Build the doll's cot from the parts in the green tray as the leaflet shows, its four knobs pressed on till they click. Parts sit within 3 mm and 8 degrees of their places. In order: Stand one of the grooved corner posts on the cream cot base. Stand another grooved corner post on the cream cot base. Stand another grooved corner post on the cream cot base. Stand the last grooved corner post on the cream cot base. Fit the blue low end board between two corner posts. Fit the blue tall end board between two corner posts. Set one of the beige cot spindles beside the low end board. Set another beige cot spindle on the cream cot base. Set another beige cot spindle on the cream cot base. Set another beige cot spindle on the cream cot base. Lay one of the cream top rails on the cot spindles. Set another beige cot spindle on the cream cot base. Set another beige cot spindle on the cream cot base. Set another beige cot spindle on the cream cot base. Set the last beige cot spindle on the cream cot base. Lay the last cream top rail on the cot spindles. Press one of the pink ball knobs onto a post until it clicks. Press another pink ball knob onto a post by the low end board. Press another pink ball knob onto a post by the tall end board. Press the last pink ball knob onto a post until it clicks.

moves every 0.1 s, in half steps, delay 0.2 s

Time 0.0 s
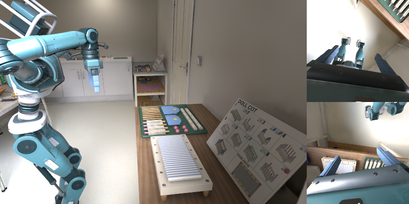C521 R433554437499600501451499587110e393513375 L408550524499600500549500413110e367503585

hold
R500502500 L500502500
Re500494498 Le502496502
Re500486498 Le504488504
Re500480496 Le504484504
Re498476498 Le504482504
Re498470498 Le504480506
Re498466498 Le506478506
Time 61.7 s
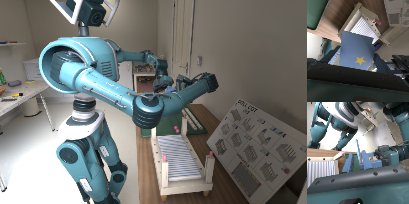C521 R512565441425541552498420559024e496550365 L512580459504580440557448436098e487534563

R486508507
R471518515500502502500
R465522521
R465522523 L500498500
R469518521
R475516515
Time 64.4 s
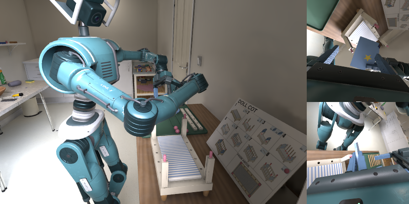C521 R505570435432555549494429570005e491550355 L513575468506581442560451437110e481531569

R524492399469506479500 L521556591518470513500
R524492399469506479500 L519556589518470513500e465498521
R524492399469506479500e472446457 L519556589516468511500e469496517
R524492399469506479500e469446459 L521554591518468511500
R526490399469506477500e469442463 L521554591518470511500
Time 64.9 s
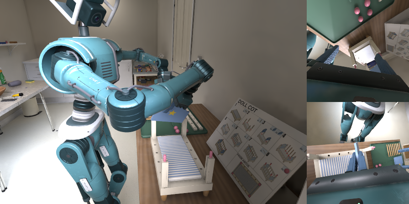C521 R511569407449580531486457589005e483535340 L518590494510590458582468452110e468530577

R524492399469506477500e469454469 L519554589518470513500
R524492399469506479500e469462471 L519554589518470513500
R523494405471506479500e467464475 L519552589518470511500
R521502415473506481500 L517556591518470511500
R512516448482504487500 L517554591518468511500
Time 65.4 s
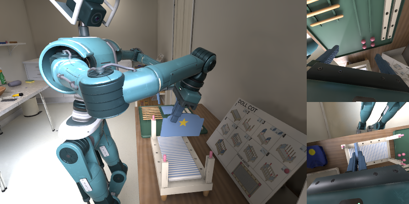C521 R516567382466593511486484598005e476525332 L523602515510596474594482471110e464531579

R505528480 L517552589518468511500
R502524496 L517552589518470511500
R500508500 L517554587516470513500
L513556577514474510500
L512556562512478508500
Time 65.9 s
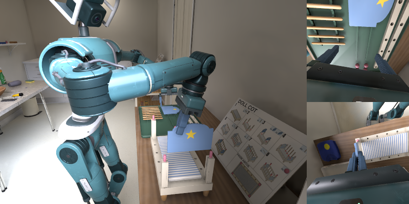C521 R519572370475597499488498599005e472524329 L527618542504600493600496500110e466535578

L507550536508488504500
L504538512504496500500
L500520502
R500500500 L500506500
hold
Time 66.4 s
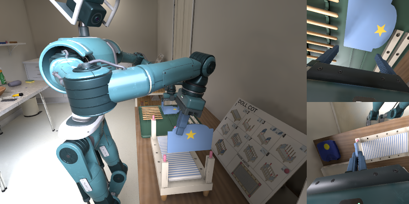C521 R519571370475597499488498599005e472524329 L529630552499600500599501513110e469539575

hold
hold
R500508502 L500510500
R498516504 L500522500
R496524504500500498500 L500526500
R496526500500500496500 L500524500e512504492
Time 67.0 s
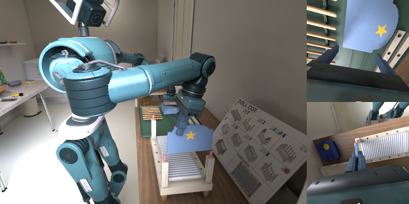C521 R519573371475597499488498599005e472524329 L529632553499600501599501513110e470539575

R496524500500500494500 L500520500
R494520500502500494500 L502516498
R496512500 L500510500
hold
R500500500
